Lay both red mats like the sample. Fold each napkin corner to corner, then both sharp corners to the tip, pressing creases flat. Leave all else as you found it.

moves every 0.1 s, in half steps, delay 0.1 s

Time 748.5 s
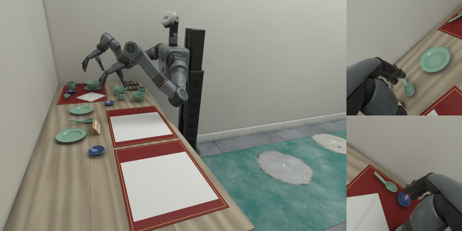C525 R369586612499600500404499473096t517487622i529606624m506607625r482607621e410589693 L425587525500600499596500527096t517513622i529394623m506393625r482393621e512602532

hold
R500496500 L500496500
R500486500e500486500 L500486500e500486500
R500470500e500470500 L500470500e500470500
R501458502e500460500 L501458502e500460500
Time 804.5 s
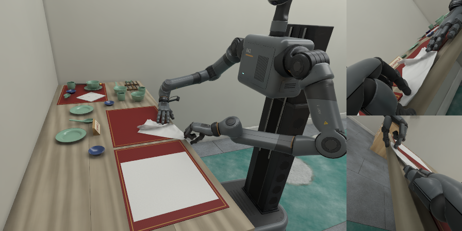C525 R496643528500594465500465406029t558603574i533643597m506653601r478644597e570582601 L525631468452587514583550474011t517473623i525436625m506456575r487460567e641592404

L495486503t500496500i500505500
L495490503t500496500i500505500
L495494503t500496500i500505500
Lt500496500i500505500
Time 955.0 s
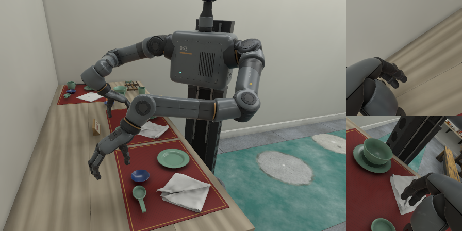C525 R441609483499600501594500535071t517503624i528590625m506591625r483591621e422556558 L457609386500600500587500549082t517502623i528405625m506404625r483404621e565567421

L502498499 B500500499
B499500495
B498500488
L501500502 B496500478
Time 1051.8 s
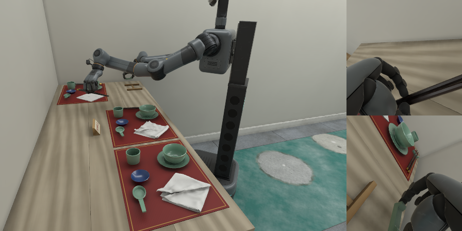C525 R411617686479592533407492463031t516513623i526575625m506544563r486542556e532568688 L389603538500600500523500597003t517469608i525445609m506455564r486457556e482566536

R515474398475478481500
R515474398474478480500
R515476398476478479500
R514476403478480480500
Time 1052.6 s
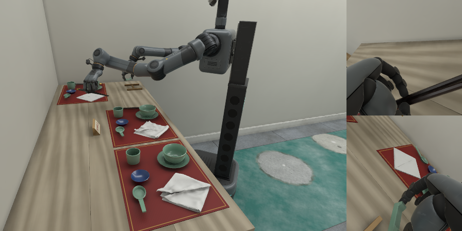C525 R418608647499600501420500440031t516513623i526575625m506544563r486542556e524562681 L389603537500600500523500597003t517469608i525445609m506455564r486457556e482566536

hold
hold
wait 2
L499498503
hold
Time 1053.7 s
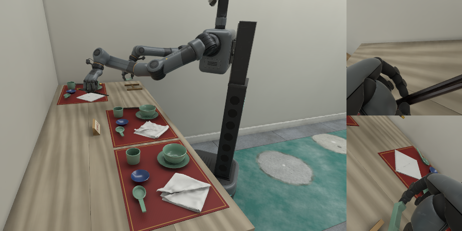C525 R418608647500600500420500440031t516513623i526575625m506544563r486542556e524562681 L389603538500600500523500597003t517469608i525445609m506455564r486457556e482565536

L502500499 B494500528
R502498495 L504500494 B492500540
R501496493 B490500550
B488499559
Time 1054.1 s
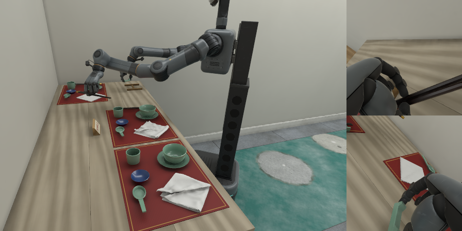C525 R417608634500600500425500434031t516513623i526575625m506544563r486542556e520562675 L396603524500600499517500599003t517469608i525445609m506455564r486457556e488566528

R501498497 L501498497 B487499566
B486499571
B484499575
L502500499 B483499578
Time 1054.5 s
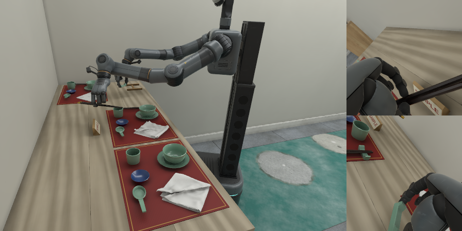C525 R418608599500600500439500421031t516513623i526575625m506544563r486542556e511562660 L418603487500600500497500600003t517469608i525445609m506455564r486457556e508566509

R502498499500498500500 B484499579
L503498501 B485499578
B485499574
B485499569
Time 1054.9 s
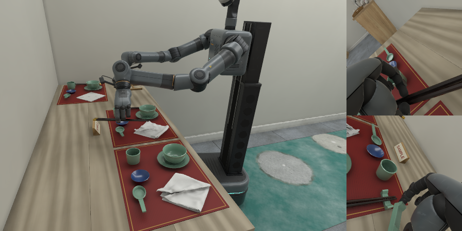C525 R428608558500600500460500408030t516513623i526575625m506544563r486542556e504562639 L455603449500600500474500597003t517469608i525445609m506455564r486457556e537566492

B487499562
B489499554
R497500504 L497500504 B491499545
B493499534
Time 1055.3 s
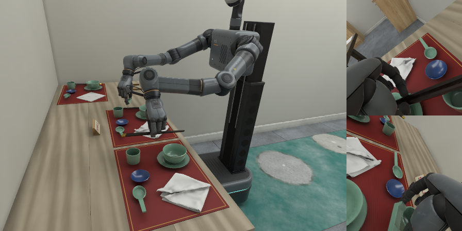C525 R443608527500600500478500402030t516513623i526575625m506544563r486542556e502562621 L491603425500600500456500590003t517469608i525445609m506455564r486457556e563566483

L496498502 B495499523
R497500504500502500500 L496498502 B497500511
R498500505 L496498505 B502500508
B511500516
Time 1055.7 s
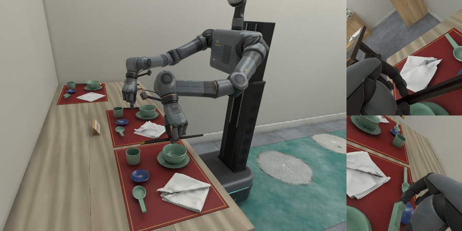C525 R451608516500600500485500401030t516513623i526575625m506544563r486542556e502562614 L506603418500600500449500586003t517469608i525445609m506455564r486457556e573566481

R499502498 L497502499 B522500535
L499506494 B531501553
L502508490 B538502566
R503502492 B542503572
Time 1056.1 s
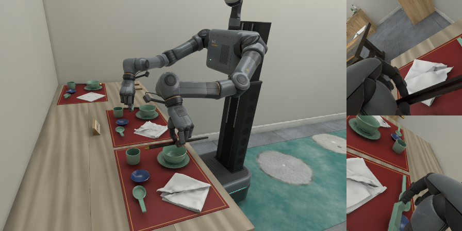C525 R450608501500600500493500400030t516513623i526575625m506544563r486542556e494562602 L513602408500600499442501582003t517469608i525445609m506455564r486457556e575566476

L504500498 B542503571
B540503566
B535502556
R499498503 B527501542
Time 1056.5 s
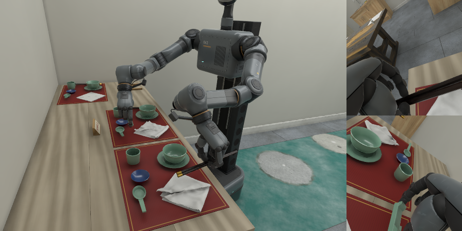C525 R457608461500600500514500401030t516513623i526575625m506544563r486542556e479562570 L538603383500600500427500568003t517469608i525445609m506455564r486457556e585566463

L499498503 B517501527
L498494505
R500494509 L496492506
hold
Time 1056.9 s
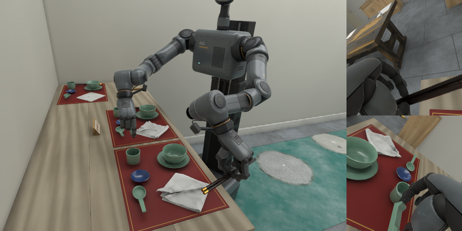C525 R463609444500600501523501403030t516513623i526575625m506544563r486542556e474562554 L550604373500600501421500561003t517469608i525445609m506455564r486457556e590566458

hold
L499504498
hold
hold
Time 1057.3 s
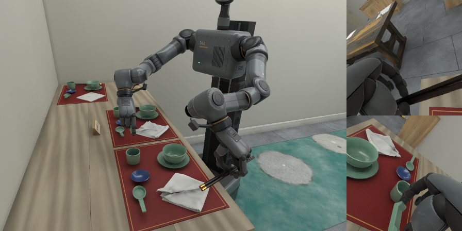C525 R462608446500600500522500403030t516513623i526575625m506544563r486542556e474562556 L549603374500600500421500561003t517469608i525445609m506455564r486457556e589565458

R501498502
hold
hold
hold
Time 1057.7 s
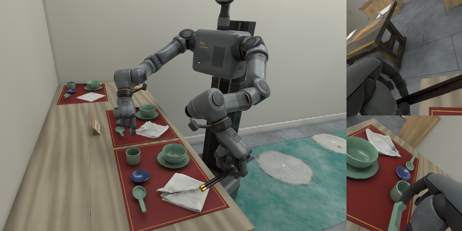C525 R462608446500600500522500403030t516513623i526575625m506544563r486542556e474562556 L549603375500600500421500561003t517469608i525445609m506455564r486457556e589566458

R504500498497500508500
R508500498493500517500t503511499i499489497m500501500
R510502497489500523500
R512504496487500527500
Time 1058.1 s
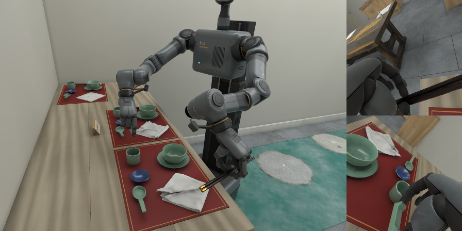C525 R462608445494600498523499403031t516513623i526575625m506544563r486542556e474564557 L549603374500600500421500561003t517469608i525445609m506455564r486457556e589566458

R512504494486500530500
R514504493486500530500
R514504493486500530500
R513506495486500530500
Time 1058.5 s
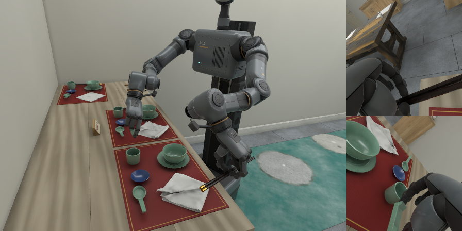C525 R464609444473596487523494403031t517512624i526575624m506545563r486542556e474569562 L549603374500600500421500561003t517469608i525445609m506455564r486457556e589566458

R512504496489500526500
R509504495492500520500
R505500497495500512500
Rt501511499
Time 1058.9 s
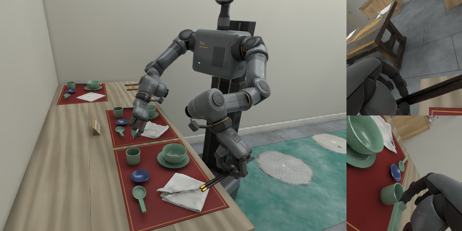C525 R466609442456587479525489404031t517512624i526575624m506545563r486542556e476573564 L549603374500600500421500561003t517469608i525445609m506455564r486457556e589565458

R500500500
hold
hold
hold
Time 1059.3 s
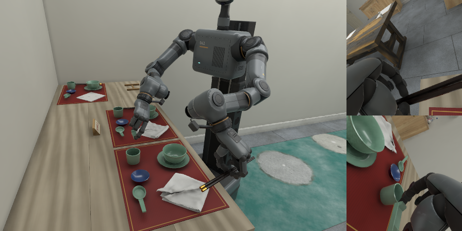C525 R466610442455586478525489404031t517512624i526575624m506545563r486542556e476574564 L549603374500600500421500561003t517469608i525445609m506455564r486457556e589566458

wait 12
Rt500511499i499490499
hold
hold
hold
hold
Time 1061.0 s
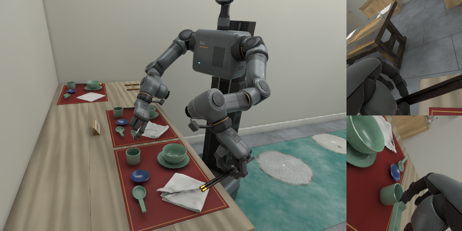C525 R466609442455586478525489404031t515513623i526575625m506545563r486542556e476574564 L549603374500600500421500561003t517469608i525445609m506455564r486457556e589566458

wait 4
R495512503t503511499i499489498
R490528503
R486546503500502500500
R486556503500504500500
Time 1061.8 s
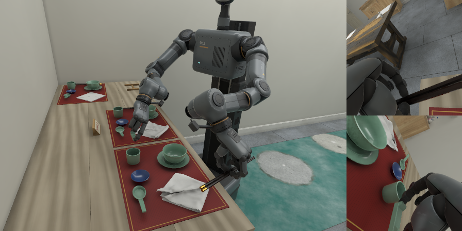C525 R465612442455587479525489404031t516513623i526575625m506545563r486542556e477575565 L549603374500600500421500561003t517469608i525445609m506455564r486457556e589566458

R491556500
R499546494
R502534495
R503524496t501508500i499492499
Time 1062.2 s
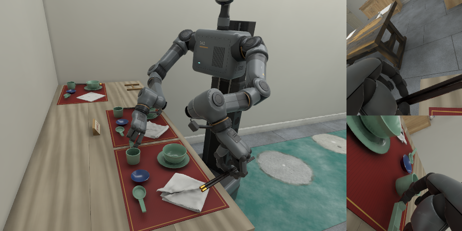C525 R463624442454587479523489403031t516513623i526575625m506545563r486542556e480577564 L549603374500600500421500561003t517469608i525445609m506455564r486457556e589566458

Rt501503500i500497500
R501502502t500499500i500501500
Rt500499500i500501500
Rt500498500i500502500
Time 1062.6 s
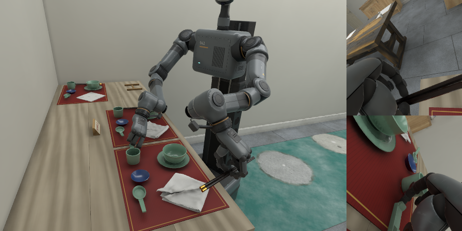C525 R464627441454587479523489403032t516512624i526576625m506545563r486542556e482578563 L549603374500600500421500561003t517469608i525445609m506455564r486457556e589566458

R500500500t500498500i500502500
Rt500496500i500504500
Rt500498500i500504500m500499503r500499502
Rt501500500m500499507r500499505
Ri500502500m500498507r500500506
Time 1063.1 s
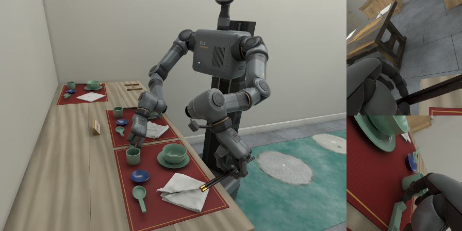C525 R464627441454587479523489403038t516508624i527581625m506545564r487542557e482578563 L549603374500600500421500561003t517469608i525445609m506455564r486457556e589566458

R500498500t500502500m500500507r500499506
R498488501m500500505r500499505
R500476504t500501500r500499504
R502462513
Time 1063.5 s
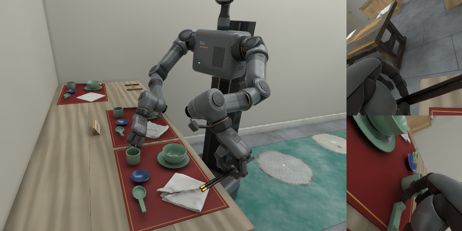C525 R463626441454587479523489403037t517510624i527582625m506543573r487541564e481578563 L549603374500600500421500561003t517469608i525445609m506455564r486457556e589566458

R505450522m500500501
R508440529
R509436536e470490533
R508450529
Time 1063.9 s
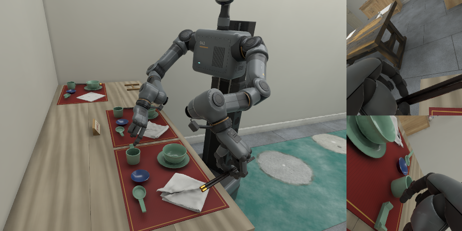C525 R464616446454586479523489403036t517510624i527582625m506543575r487541566e477577568 L549603374500600500421500561003t517469608i525445609m506455564r486457556e589566458

R506470520
R502486508
hold
hold
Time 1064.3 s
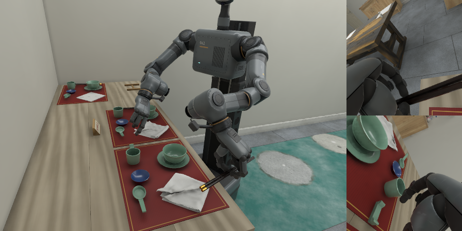C525 R466608450454587479523489403036t517510624i527582625m506543575r487541566e473576572 L549603374500600500421500561003t517469608i525445609m506455564r486457556e589565458

R500500500
hold
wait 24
R496500518502500495500 L494500510500512500500
R490498537505500488500 L485502519500524500500
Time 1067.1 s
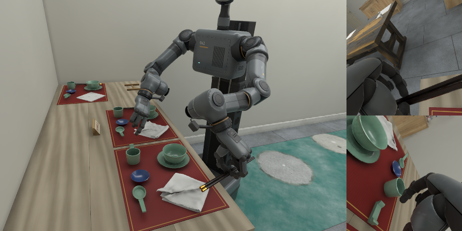C525 R466608451455587479523489403036t517510624i527582625m506543575r487541566e473576572 L549603375500600500421500562003t517469608i525445609m506455564r486457556e589565458

R480498566509500478500 L480502526500532500500
R472498591513498469500 L477500530500536500500
R468498604516498465500 L475500531500538500500
R469498606516498465500 L473502531500538500500
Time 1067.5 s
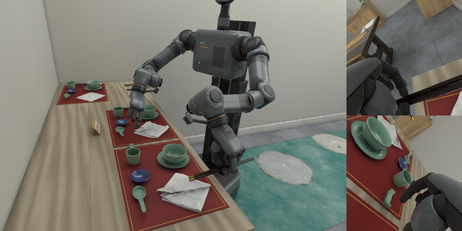C525 R461608466471595486522493403036t517510624i527582625m506543575r487541566e468575583 L544603380501600500439500579003t517469608i525445609m506455564r486457556e595570460

R470498605516498465500 L475502531500538500500
R473498597514498466500 L477502530500538500500
R477498574513498473500 L477502530500538500500
R485500550509498482500 L475504531502538499500
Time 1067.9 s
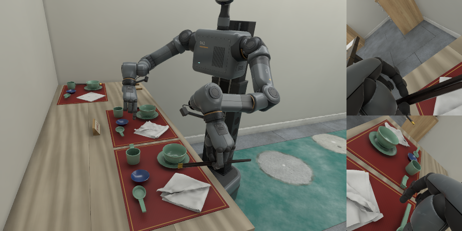C525 R455608488494600497522498403036t517510624i527582625m506543575r487541566e463570599 L539604386501600499464501593003t517469608i525445609m506455564r486457556e602573462

R492500524 L474504529502538499500e528500502
R499500507503500496500 L476504528500538500500
L477502530500538500500
R500500500 L475502531500538500500
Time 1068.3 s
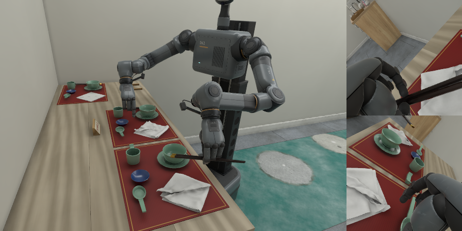C525 R454608493500600500523500403036t517510624i527582625m506543575r487541566e462568603 L533605393502600499492501600003t517469608i525445609m506455564r486457556e608574462

L475500531500538500500
L475502531500538500500
L474502529501538502500
L477504530501538502500
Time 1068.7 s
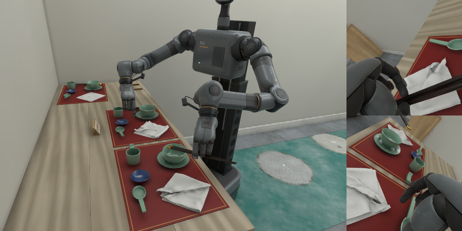C525 R454608493500600500523500403036t517510624i527582625m506543575r487541566e462568603 L528605399502600498521501598003t517469608i525445609m506455564r486457556e612575463

L477502530500538500500
L475502531500538500500
L475502531500538500500
L475502531500538500500
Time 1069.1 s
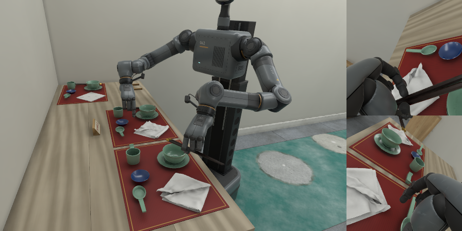C525 R454608492500600500523500403036t517510624i527582625m506543575r487541566e462568603 L522606406502600498548501588003t517469608i525445609m506455564r486457556e615574464

L475502531500538500500
L477502530500538500500e507488492
L476502528500538500500
L474502529500538500500
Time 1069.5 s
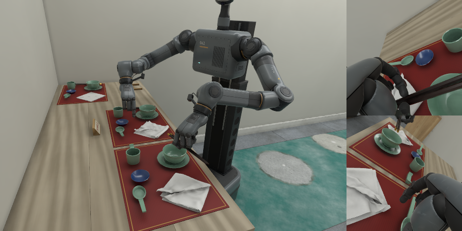C525 R454609493500600500523500403036t517510624i527582625m506543575r487541566e462568603 L517606412502600497571501570003t517469608i525445609m506455564r486457556e617573463

L473502531500538500500
L475500531500538500500
L477500530501538502500
L477502530501538502500
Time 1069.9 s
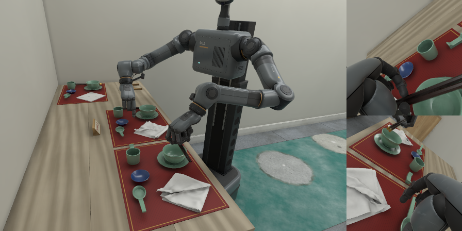C525 R454608492500600500523500403036t517510624i527582625m506543575r487541566e462568603 L511607418501600496588501547003t517469608i525445609m506455564r486457556e616571461

L475504531500538500500
L475502531500538500500
L475502531500538500500
L476502528500538500500
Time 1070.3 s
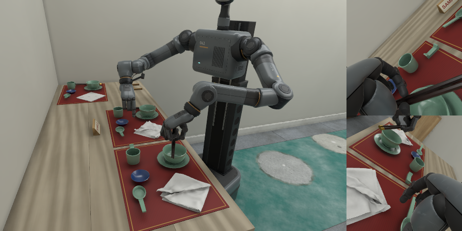C525 R454608492500600500523500403036t517510624i527582625m506543575r487541566e462568603 L505608425500600496598501519003t517469608i525445609m506455564r486457556e614569460

L477502530500538500500
L475502531500538500500
L475502531500538500500
L475502531501540502500
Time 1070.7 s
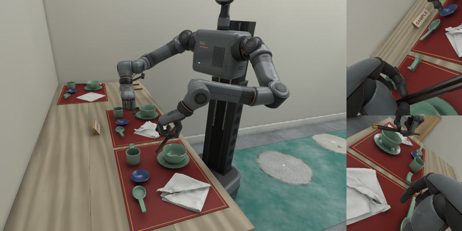C525 R454608492500600500523500403036t517510624i527582625m506543575r487541566e462568603 L500608431499600496600500491003t517469608i525445609m506455564r486457556e608568458

L475502531501540502500
L475502531500538500500
L476500528500538500500
L474502529500538500500
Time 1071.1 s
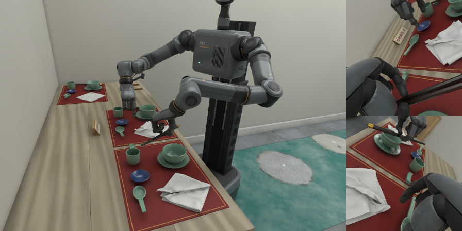C525 R454608492500600500523500403036t517510624i527582625m506543575r487541566e462568603 L494609438498600497592501462003t517469608i525445609m506455564r486457556e601567457

L475502531500538500500
L477502530498538501500
L477504530498538501500
L477508530500536500500
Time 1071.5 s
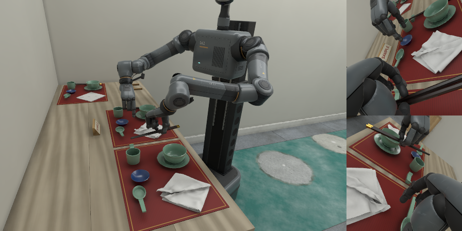C525 R454608492500600500523500403036t517510624i527582625m506543575r487541566e462568603 L489610444496600497578501437003t517469608i525445609m506455564r486457556e591565458

L478524527500534500500
L480546523500530500500
L488572515500518500500
L496586505
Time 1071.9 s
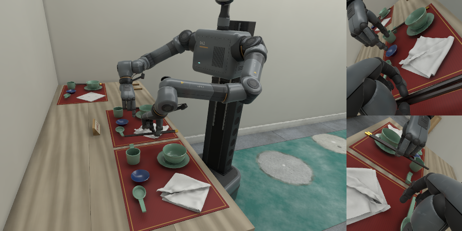C525 R454608493500600500523500403036t517510624i527582625m506543575r487541566e462568603 L484617449496600498560501420003t517469608i525445609m506455564r486457556e581565460

L500574500
L500548500t501496498i500504498
L500524500t500499499i500501499
Lt500501500i500499500
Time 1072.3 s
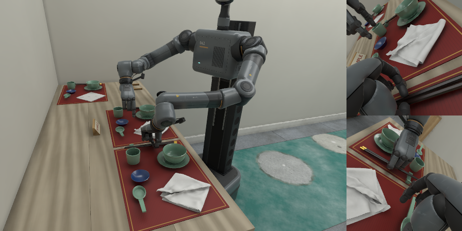C525 R454608492500600500523500403036t517510624i527582625m506543575r487541566e462568603 L484631450496600498560501420003t517469608i525445609m506455564r486457556e577569464

L502500499500500500500t500501500i500498500
L502498499t500502500i500498500
Lt500503500i500497500
Lt500506500i501493500m500500502r500501502
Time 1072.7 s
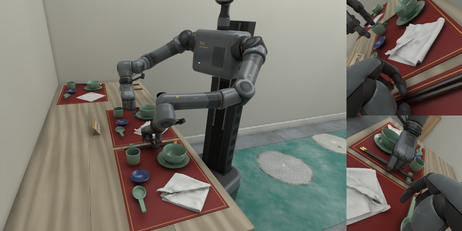C525 R454608492500600500523500403036t517510624i527582625m506543575r487541566e462568603 L484631450496600498560501420006t517471607i525443609m506455564r486457556e576569465

Lt500504500i501492500m500501505r500501505
Lt500501500m500502507r500501505
Lm500501507r500501505
Lm500500506r500501505
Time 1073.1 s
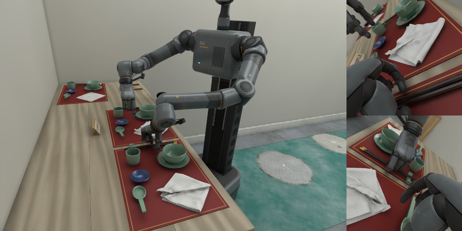C525 R454608493500600500523500403036t517510624i527582625m506543575r487541566e462568603 L484631450496600498560501420013t517475607i526435609m506457569r487458561e576569465

Lt500499500r500501504
Lm500500503r500501503
hold
Lm500500501
R501498502 L500498500
R505486506 L500482500
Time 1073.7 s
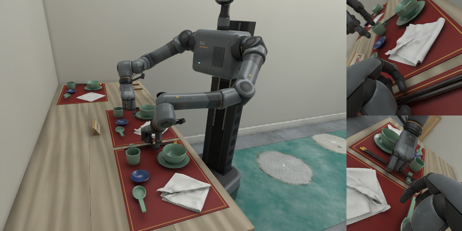C525 R454608492500600500523500403036t517510624i527582625m506543575r487541566e462568603 L484631450496600498560501420012t517474607i526434609m506457575r487460566e576569465

R514468513 L500462500
R525444523 L500430500e514478479
R532428531 L504406503t500503500i500497500e519470475
R527438527 L515396512t500508501i501491500e529474474
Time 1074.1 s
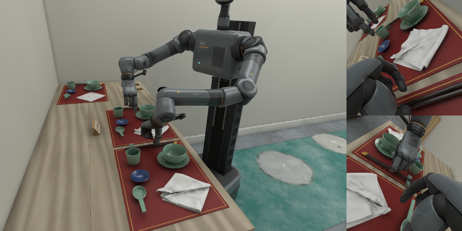C525 R457602495500600500523500403036t517510624i527582625m506543575r487541566e461566606 L484623449496600498560501420012t517474607i526434609m506457575r487460566e578567462

R518460518 L529404526t500512503i501486503e544482476
R511480508 L549424543
L567444558t500507502
L576454565
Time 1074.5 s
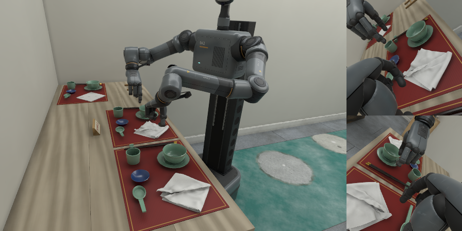C525 R461592500500600500523500403036t517510624i527582625m506543575r487541566e460563610 L489603455496600498560501420029t517484610i527422611m506457575r487460566e588563457

L574458561
L556468548
L534480532
L514490515
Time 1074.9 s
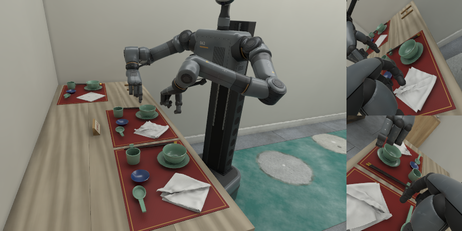C525 R461592500500600500523500403036t517510624i527582625m506543575r487541566e460563610 L504594468495600497560501420033t517488611i527420612m506457575r487460566e604564456

R498500501
hold
hold
hold
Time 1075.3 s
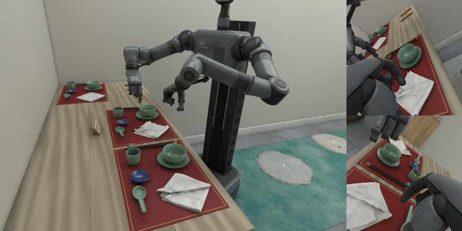C525 R461592500500600500523500403036t517510624i527582625m506543575r487541566e460563610 L506592470496600498560501420033t517488611i527420612m506457575r487460566e606563456

hold
hold
hold
hold
